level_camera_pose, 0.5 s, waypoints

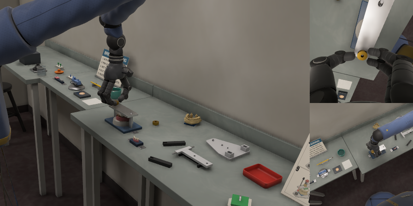R -145 512 1406, 0 100 0, -63 0 -78, 30, tips 0 -27 159, 15 25 160, -15 26 160. Camera 1413, 1 34 94, 100 -4 0
R464628602500600500437500422030t500500500i500500500m500500500

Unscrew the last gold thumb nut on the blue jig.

R464628601500600500400500508030
